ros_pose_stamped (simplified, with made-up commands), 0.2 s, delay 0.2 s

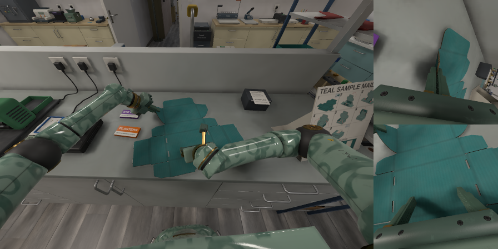R 429 -60 18, 65 10 -75, 15 -99 0, 94. L 655 109 39, 30 -61 -73, 9 -75 66, 2. Base. Head -5 49. Camera 153 -6 483, 66 -6 -75, -8 -100 0
right_pose: {position: {x: 0.4286, y: -0.0598, z: 0.0181}, orientation: {x: -0.934, y: -0.070, z: -0.350, w: 0.027}}
right_gripper: {position: 0.0944}
left_pose: {position: {x: 0.6547, y: 0.1092, z: 0.0386}, orientation: {x: 0.926, y: 0.095, z: 0.129, w: 0.341}}
left_gripper: {position: 0.0020}
base: {forward: 0.0000, left: 0.0000, turn_left: 0.000}
head: {pan: -0.083, tilt: 0.849}

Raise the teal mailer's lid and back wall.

right_pose: {position: {x: 0.4279, y: -0.0603, z: 0.0060}, orientation: {x: -0.938, y: -0.075, z: -0.336, w: 0.025}}
right_gripper: {position: 0.0947}
left_pose: {position: {x: 0.6376, y: 0.1140, z: 0.0731}, orientation: {x: 0.839, y: 0.000, z: 0.255, w: 0.480}}
left_gripper: {position: 0.0050}
head: {pan: -0.081, tilt: 0.849}
